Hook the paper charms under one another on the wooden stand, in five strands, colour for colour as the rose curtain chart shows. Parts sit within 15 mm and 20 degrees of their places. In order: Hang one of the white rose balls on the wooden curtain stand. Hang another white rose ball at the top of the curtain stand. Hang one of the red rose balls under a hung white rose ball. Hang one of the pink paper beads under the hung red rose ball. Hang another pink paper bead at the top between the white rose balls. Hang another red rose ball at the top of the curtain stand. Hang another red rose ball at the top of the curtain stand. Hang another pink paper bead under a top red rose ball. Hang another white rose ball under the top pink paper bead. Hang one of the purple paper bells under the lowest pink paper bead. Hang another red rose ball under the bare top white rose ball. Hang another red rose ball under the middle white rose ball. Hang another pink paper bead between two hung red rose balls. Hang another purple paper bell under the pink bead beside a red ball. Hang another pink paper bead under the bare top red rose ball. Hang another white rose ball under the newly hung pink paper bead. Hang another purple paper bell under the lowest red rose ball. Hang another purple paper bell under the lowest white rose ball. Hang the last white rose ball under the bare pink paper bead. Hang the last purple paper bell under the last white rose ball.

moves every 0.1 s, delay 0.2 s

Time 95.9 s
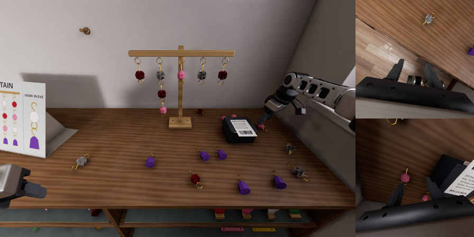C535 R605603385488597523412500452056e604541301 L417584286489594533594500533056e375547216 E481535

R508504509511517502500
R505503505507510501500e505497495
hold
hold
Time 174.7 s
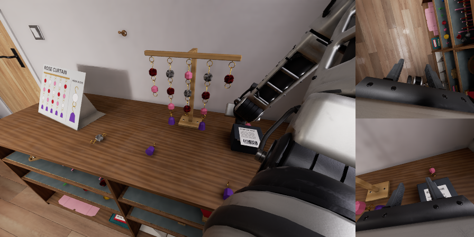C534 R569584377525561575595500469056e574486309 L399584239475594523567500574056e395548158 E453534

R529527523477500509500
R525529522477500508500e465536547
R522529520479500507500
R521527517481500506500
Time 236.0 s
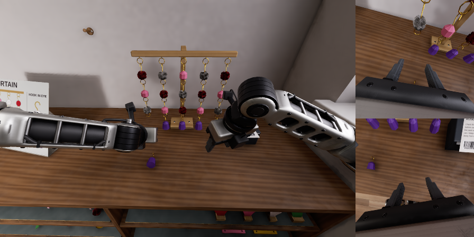C535 R533584325490594533595500531056e604560295 L472596350500573568600500499056e416527278 E482535

L506520475464500501500
R501500500 L506518476465501500500
R500500500 L505513479471501500500
L504508485480500500500
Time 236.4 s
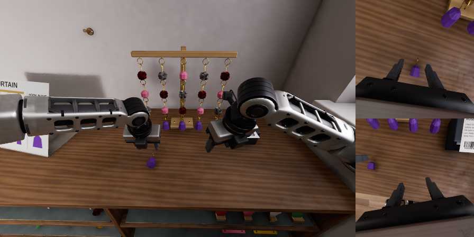C535 R533584325490594533595500531056e604560295 L474605340500598520600500499056e424531281 E482535

L502505491489500500500
L501502497496500500500
hold
hold
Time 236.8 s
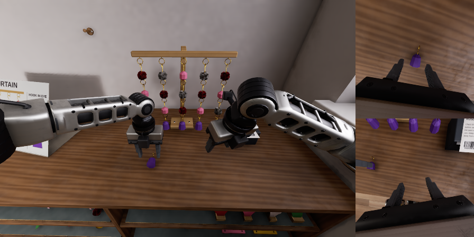C535 R533584325490594533595500531056e604560295 L476607336500600500600500498056e429535283 E482535

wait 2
L502512500
L504523500500499500500
L503525500
L501520501
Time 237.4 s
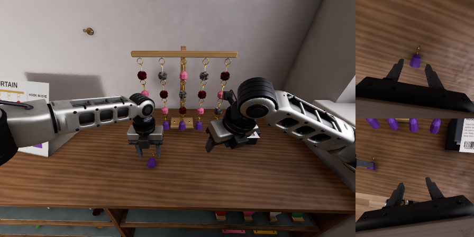C535 R533584325490594533595500531056e604560295 L476611336500600500600500499056e430538284 E482535

L500512500
hold
hold
hold
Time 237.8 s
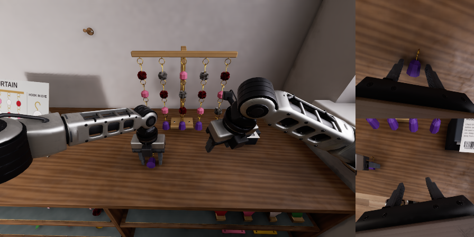C535 R533584325490594533595500531056e604560295 L477618336500600500600500499056e431542284 E482535

hold
L500500500500500500470
hold
hold
hold
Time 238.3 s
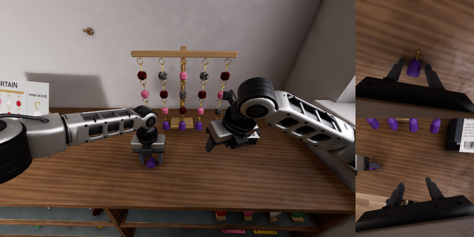C535 R533584325490594533595500531056e604560295 L477618336500600500600500499042e431542284 E482535

L500493500
L500482500e499485501
L499476505506500500500e492480500
L497476514516500500500
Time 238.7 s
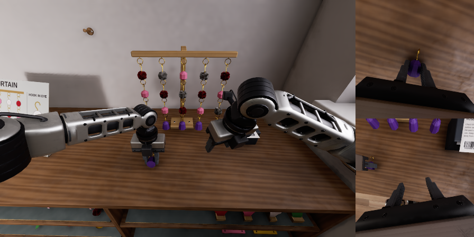C535 R533584325490594532595500531056e604560295 L477616336500600500600500499029e431541283 E482535

L495482521524500500500
L494491526530500500500
L494498527534500500500
L495498527534501500500
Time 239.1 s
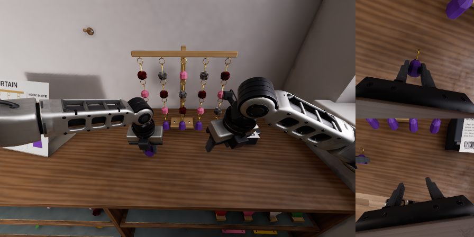C535 R533584325490594533595500531056e604560295 L475607343500596528600501499029e425532282 E482535

L496497526533501499500e492505497
L495497524532500499500e493516498
L495496523532500499500
L495495524533500499500
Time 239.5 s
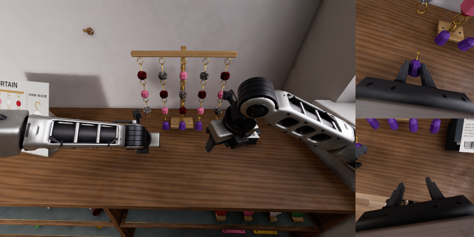C535 R533584325490594533595500531056e604560295 L473606354501571571600500499029e420532280 E482535

L495494523534500500500
L495493521533500500500
L496494517529501499500
L497496512522501500500
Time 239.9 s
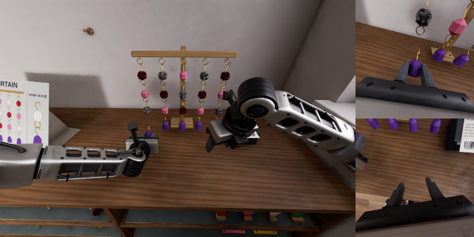C535 R533584325490594533595500531056e604560295 L471604364501529596600500499029e418547278 E482535

L498497507514500500500
L499497503507500500500
L499499501
hold
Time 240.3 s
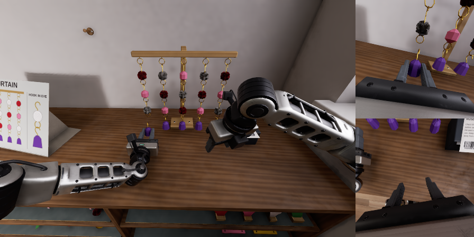C535 R533584325490594533595500531056e604560295 L470602369502500600600500498029e423560277 E482535

hold
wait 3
L500501508
L500501516
L501500520
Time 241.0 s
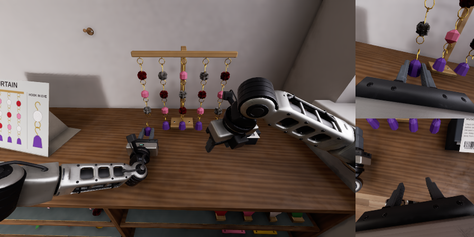C535 R533584325490594533595500531056e604560295 L469602369502500600600500498029e423560277 E482535

L501499521
L501495518e513496505
L500490512
L500487506
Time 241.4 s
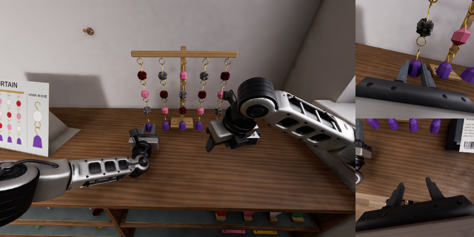C535 R533584325490594533595500531056e604560295 L469602377502500600600500498029e428561278 E482535

L500488501
L500493496
L499498492
L499502492
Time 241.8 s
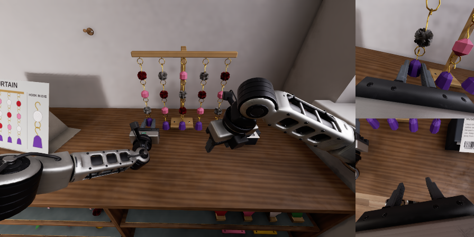C535 R533584325490594533595500531056e604560295 L470597380502500600600500498029e428558280 E482535

L500504493
L501506495
L500506497
L500504499
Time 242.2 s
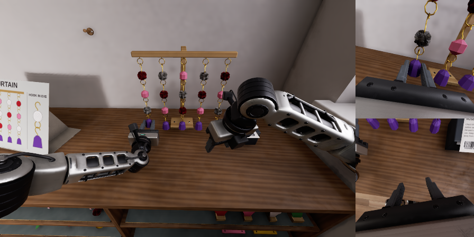C535 R533584325490594533595500531056e604560295 L469598377502500600600500498029e426558279 E482535

hold
hold
hold
hold
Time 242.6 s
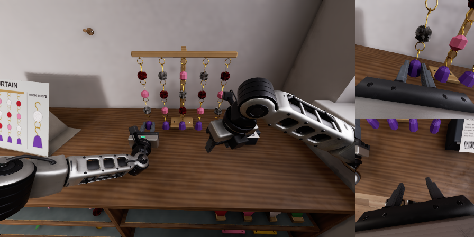C535 R533584325490594533595500531056e604560295 L470599376502500600600500498029e427559279 E482535

L500500500500500500527
hold
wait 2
L499500493
L499500480
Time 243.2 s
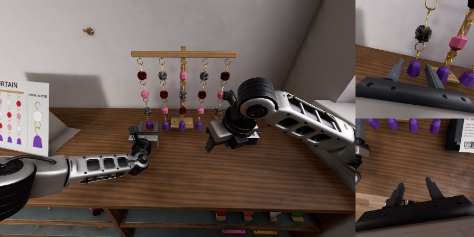C535 R533584325490594533595500531056e604560295 L470600376502500600600500498056e427559279 E482535

L496500467498500500500
L491499457496500500500e470488491
L481497454490499500500
L467495456481499501500
